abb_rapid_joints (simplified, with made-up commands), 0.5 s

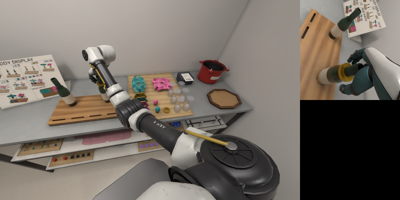R joints 63 -9 62 11 -88 -39, 696 -105 203, 12 -12 -99, 71 70 0, 63, tips 15 8 125, 24 85 125, 6 86 125, -10 41 66, -21 40 58. Torso joints 323. Base. Head -35 45. Camera 85 -49 622, 54 -40 -74, -57 -82 3
MoveAbsJ [63.3,-8.8,62.3,11.2,-88.0,-38.6], v10, fine, tool0;
g_MoveTo 62.9;
Set_thumb [15.3,8.0,124.8];
Set_index [23.7,85.5,125.5];
Set_middle [6.2,86.2,125.1];
Set_ring [-10.1,40.6,66.4];
Set_little [-21.4,39.7,58.3];
Set_torso [322.6];
Set_base [0.0,0.0,0.0];
Set_head [-34.8,44.9];

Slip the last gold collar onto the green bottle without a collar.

MoveAbsJ [68.5,-8.1,65.1,11.4,-95.4,-35.5], v150, fine, tool0;
g_MoveTo 66.2;
Set_thumb [15.4,6.2,124.8];
Set_index [23.7,87.2,125.5];
Set_middle [6.1,87.8,125.9];
Set_ring [-10.1,39.8,67.5];
Set_little [-21.3,38.7,59.5];
Set_base [0.2,-0.1,0.0];
